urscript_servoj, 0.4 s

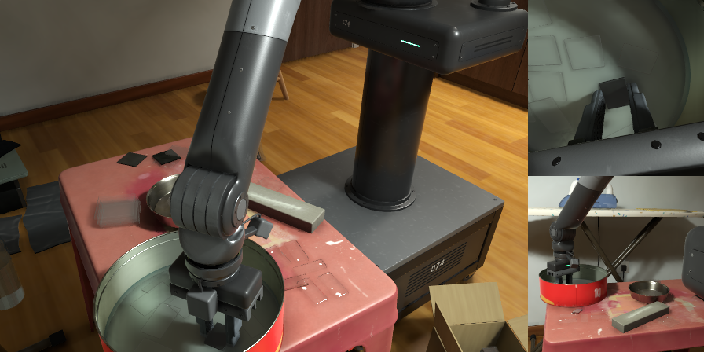R joints -23 84 9 55 -13 42 1, 692 325 516, 0 0 -100, -53 85 0, 29. Camera 878 706 1044, -47 -69 -54, -83 56 0
servoj([-0.3942, 1.4587, 0.1562, 0.9542, -0.2306, 0.7417, 0.0254])
rq_move(187)

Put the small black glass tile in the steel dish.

servoj([-0.3924, 1.4236, 0.1564, 0.9873, -0.2292, 0.7440, 0.0277])
rq_move(199)
